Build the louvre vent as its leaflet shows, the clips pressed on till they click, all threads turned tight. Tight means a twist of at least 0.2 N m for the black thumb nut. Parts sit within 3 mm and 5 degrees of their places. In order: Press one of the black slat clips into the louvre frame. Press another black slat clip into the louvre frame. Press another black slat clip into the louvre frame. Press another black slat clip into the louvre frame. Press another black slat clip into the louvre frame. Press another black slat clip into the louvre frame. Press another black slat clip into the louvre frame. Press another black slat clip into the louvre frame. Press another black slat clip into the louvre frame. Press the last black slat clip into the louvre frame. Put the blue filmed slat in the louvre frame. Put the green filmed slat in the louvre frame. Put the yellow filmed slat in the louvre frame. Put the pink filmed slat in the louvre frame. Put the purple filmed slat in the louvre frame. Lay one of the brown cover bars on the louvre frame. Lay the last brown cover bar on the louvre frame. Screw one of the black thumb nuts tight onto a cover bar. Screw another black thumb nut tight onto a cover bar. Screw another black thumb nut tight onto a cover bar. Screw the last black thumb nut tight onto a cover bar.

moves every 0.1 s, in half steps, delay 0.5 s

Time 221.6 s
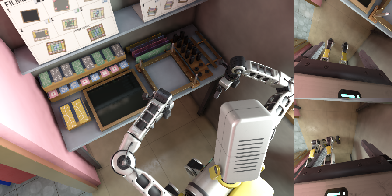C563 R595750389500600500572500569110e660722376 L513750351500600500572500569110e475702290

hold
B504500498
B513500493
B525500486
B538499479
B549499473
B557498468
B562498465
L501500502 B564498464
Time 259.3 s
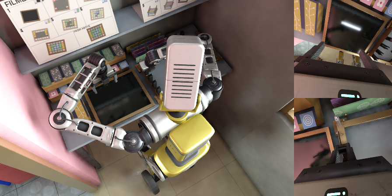C563 R495785447483594531588501547022e573732453 L443750397500600500583500556110e411707333

R499518503
R499522503
hold
R499522503
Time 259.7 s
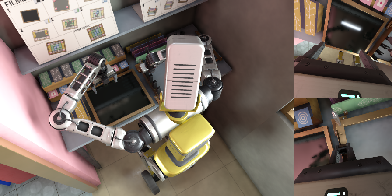C563 R496789447483594531588501547022e574735452 L443750397500600500583500556110e411707333

hold
hold
R501508502
R500498500500500500500
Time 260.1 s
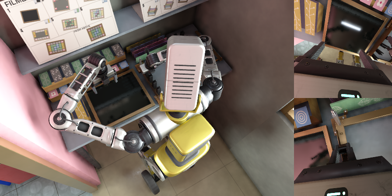C563 R495790447483593531588501547022e574735452 L443750396500600500583500556110e411707333

R500496500
hold
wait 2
R500496500500500500517
hold
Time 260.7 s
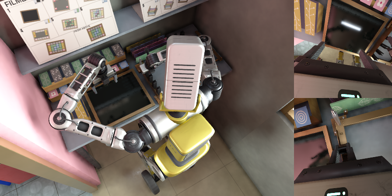C563 R495790447483593531588501547022e573735452 L443751396500600500583500556110e411707333

hold
hold
R500500500
hold
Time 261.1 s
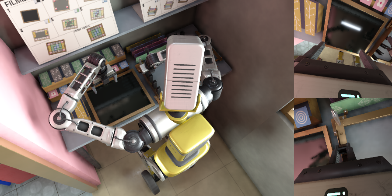C563 R495790447483593531588501547022e573735452 L443750397500600500583500556110e411707333

hold
R500480500
R500456500
R500430500
R503412501
R510402513
R520406526503500501500
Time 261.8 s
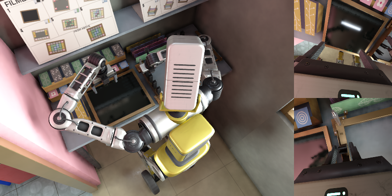C563 R495789447483593531588501547039e573735452 L443750397500600500583500556110e411707333

R538436551505500502500
R556472572505500502500
R565504583505500502500
R565520583505500502500
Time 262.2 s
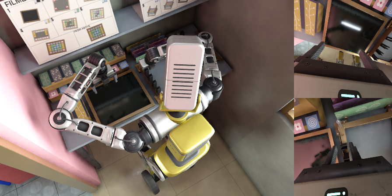C563 R496776447483593531588501547039e573729453 L443750397500600500583500556110e411707333

R564530581505500502500e576508480
R565530583506502504500e571508478
R565530583506502504500
R564530581507500501500
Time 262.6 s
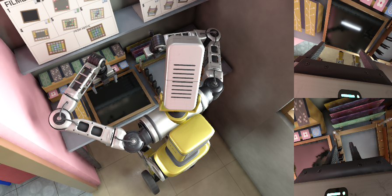C563 R503762457481592534588501547039e583723452 L443750397500600500583500556110e411707333

R562530582507500501500
R565530583506500504500
R565528583506500504500
R564528581506500504500
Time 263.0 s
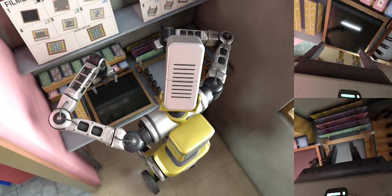C563 R517767475479591537588501547039e600725448 L443750397500600500583500556110e411707333

R560528576505500502500
R556526572505500502500
R544518555505500502500
R529512537
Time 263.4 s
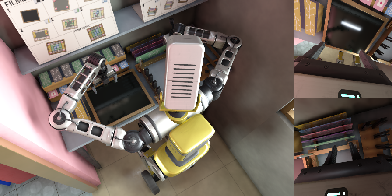C563 R531773493478588541588500547039e610728443 L443750397500600500583500556110e411707333

R514506518
hold
hold
hold
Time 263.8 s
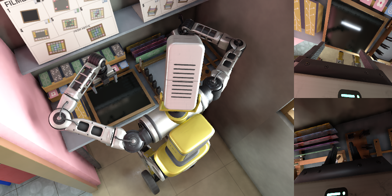C563 R544779509476586544588500547039e614730440 L443750397500600500583500556110e411707333

hold
R497514508500502500500
R492528517501504502500
R487540521
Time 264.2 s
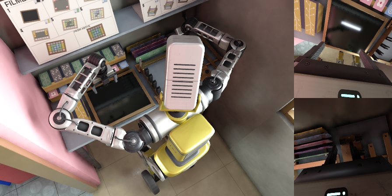C563 R548781514475586545588500547039e614731440 L443750397500600500583500556110e411707333

R488544523501504502500
R491540519
R491530515498502501500
R495514509
hold
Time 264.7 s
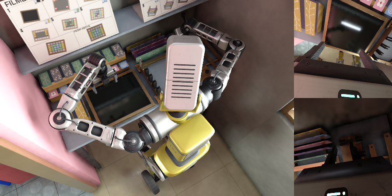C563 R547783515476586546589500546039e613731441 L443750396500600500583500556110e411707333

R500500500
R500500500501500502462
hold
hold
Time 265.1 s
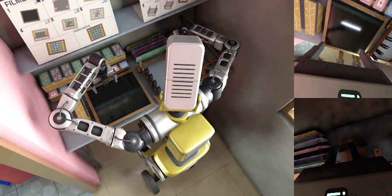C563 R545792520476585546590501544039e608734444 L443750397500600500583500556110e411707333

hold
hold
hold
R500478500
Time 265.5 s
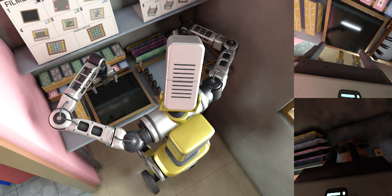C563 R545793520476585546590502544022e608735444 L443750397500600500583500556110e411707333

R499454498
R488430488
R477420473e506470499
R457430451
R440450433
R429464422499498498500
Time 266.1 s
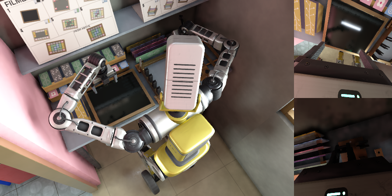C563 R545791520475585546590502544021e608734444 L443750397500600500583500556110e411707333

R425472419
R425480419500498500500
R426486417
R426490417
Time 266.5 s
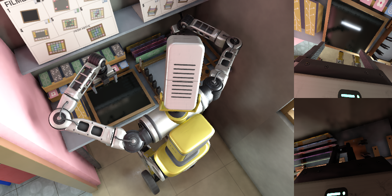C563 R540776514475585546590502544021e609729443 L443750397500600500583500556110e411707333

R424492417500498500500
R424496417e439494520
R426498417498498501500e434492518
R426504417498498501500e428496516
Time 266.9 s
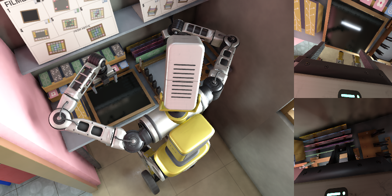C563 R524770498475585546589501545021e605728446 L443750397500600500583500556110e411707333

R427512418
R436534428500498500500
R449552444
R470554467
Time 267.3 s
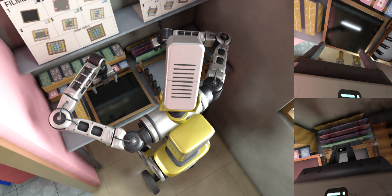C563 R510768482475585546589502546021e594727450 L443750397500600500583500556110e411707333

R490544487
R499526498
hold
hold
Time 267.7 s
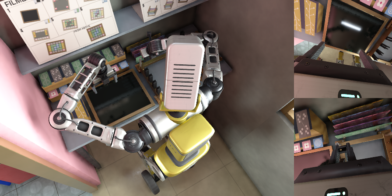C563 R493771463474585545588502547021e578728453 L443750397500600500583500556110e411707333

hold
R500514500
R502528499500498500500
R501532497
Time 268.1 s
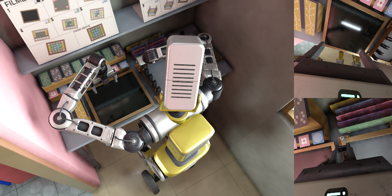C563 R489780458474585545588502547021e573732453 L443750397500600500583500556110e411707333

R500526500
R500520500
R500516500
R500514500
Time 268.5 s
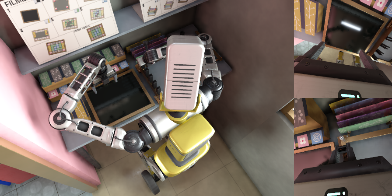C563 R489783458474585545588502547021e573733453 L443750397500600500583500556110e411707333

R500516500
R498522501
R496518502
R498520501
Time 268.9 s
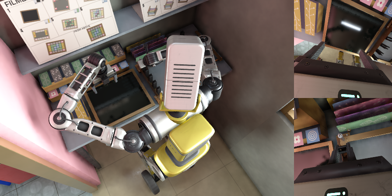C563 R489788458474585545588502548021e573736452 L443750397500600500583500556110e411707333

hold
R499520503
hold
R498516501
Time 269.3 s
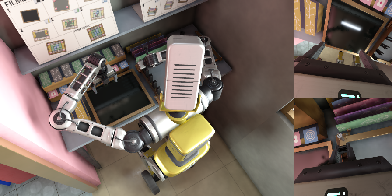C563 R489790459474585546588502548021e573737452 L443750396500600500583500556110e411707333

R498508501500500500500
R500498500
R500496500
hold
hold
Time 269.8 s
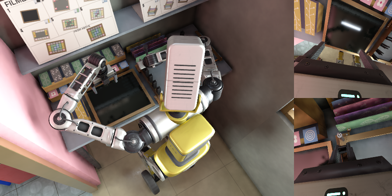C563 R489790459474585546588501548021e573737452 L443750396500600500583500556110e411707333

R500496500500500500517
hold
hold
hold
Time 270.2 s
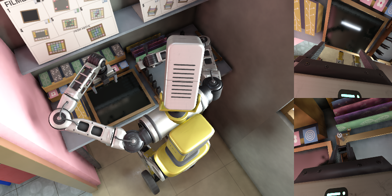C563 R489790459474585546588501548021e573737452 L443751397500600500583500556110e411707333

hold
hold
R500480500
R500458500
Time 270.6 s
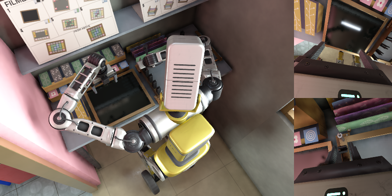C563 R489789459474585546588501548038e573737452 L443750397500600500583500556110e411707333

R500430500
R503412501
R512402503497500499500
R529408507495500498500
R558434514491500495500
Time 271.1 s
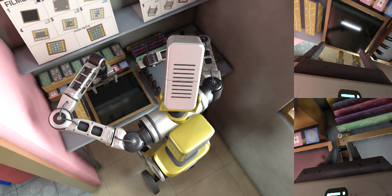C563 R489786459474585546588501548038e573736452 L443750397500600500583500556110e411707333

R585468519488500492500
R600500524485500491500
R602520523485500491500
R602530523485500491500
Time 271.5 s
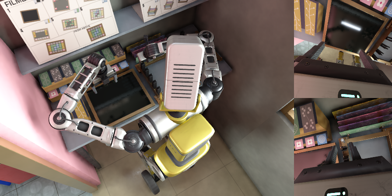C563 R491768459474586545588502548038e574728453 L443750397500600500583500556110e411707333

R600530524484500489500
R601528521484502489500
R601528521485502491500
R602528523485500491500
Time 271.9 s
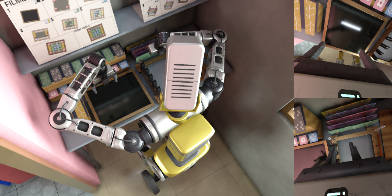C563 R509762463479591537588501548038e589724451 L443750397500600500583500556110e411707333

R602530523484500489500
R602530523484500489500
R602528523485500491500
R602528523485502491500
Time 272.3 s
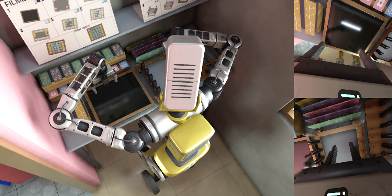C563 R531768468485595526588501547038e608726444 L443750397500600500583500556110e411707333

R601528521485502491500
R597526521485500491500
R588524520487500490500
R567518514490500493500
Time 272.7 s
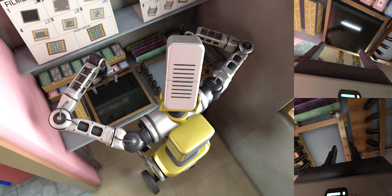C563 R553775473491598515588500548038e621727435 L443750397500600500583500556110e411707333

R545512509494500496500
R522504506497500497500
hold
hold
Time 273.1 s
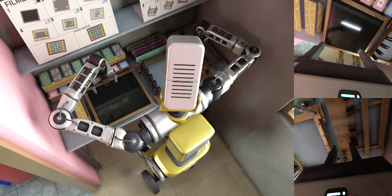C563 R574780477497600504588501547038e629727427 L443750397500600500583500556110e411707333

hold
R500512500
R500526500
R500538500500502500500
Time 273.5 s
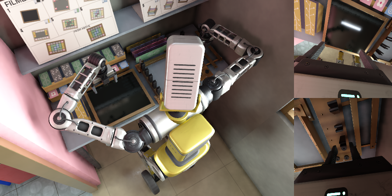C563 R582783479500600500588500547038e631727425 L443750397500600500583500556110e411707333

R500542500
R500536500
R498526501
R497514499
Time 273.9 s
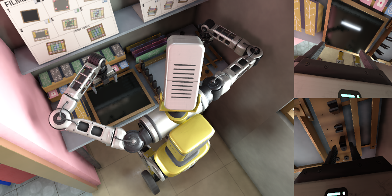C563 R582784479500600500588500547038e631727426 L443750397500600500583500556110e411707333

R499506498
hold
R502500499502500499462
hold
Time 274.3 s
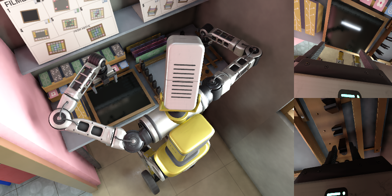C563 R582792479500600500589500546038e630728426 L443750397500600500583500556110e411707333

hold
hold
hold
hold
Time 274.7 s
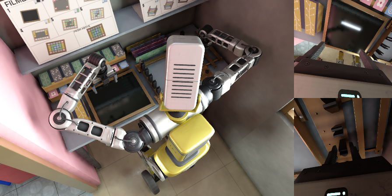C563 R582793479500600500589500546038e630728426 L443750397500600500583500556110e411707333

R499482503
R497464497
R489458470
R478462440
R469468420498500501500
R466474412
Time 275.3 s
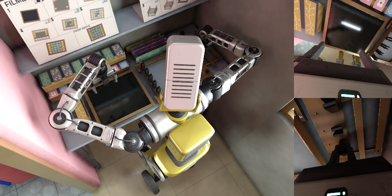C563 R582793479500600501589499546022e630728426 L443750397500600500583500556110e411707333

R464480409
R464482409
R467486414
R471492423
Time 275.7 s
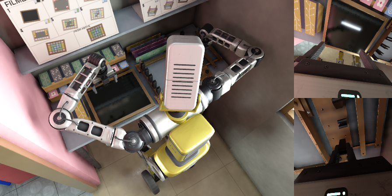C563 R580787475500600501589499546022e632726423 L443750397500600500583500556110e411707333

R480504443
R487512466498498501500
R494510485
hold
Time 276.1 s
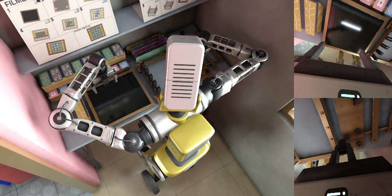C563 R572781454500600501589499547022e635725419 L443750397500600500583500556110e411707333

hold
hold
R501514502
R499528503503500501500
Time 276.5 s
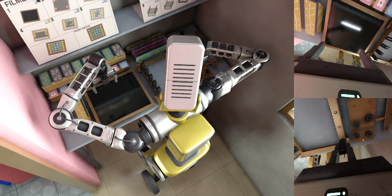C563 R568780442500600500589500547022e636725418 L443750397500600500583500556110e411707333

R500532500
R499526498
R500520500
R500516500
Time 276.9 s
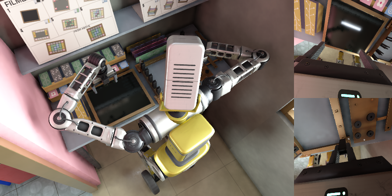C563 R567781441500600500588500547022e636725419 L443750397500600500583500556110e411707333

R500514500
R500516500
R500520500
R500524500
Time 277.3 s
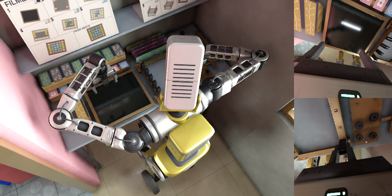C563 R567788441499600501588500547022e636725419 L443750397500600500583500556110e411707333

R501524502
R501524502
hold
R500524500
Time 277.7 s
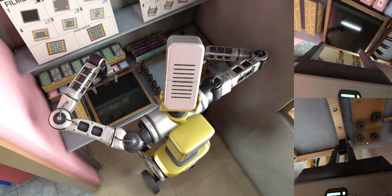C563 R567790441499600501588500547022e635725419 L443750396500600500583500556110e411707333

R500522500
R500510500
R500498500500500500500
R500496500
hold
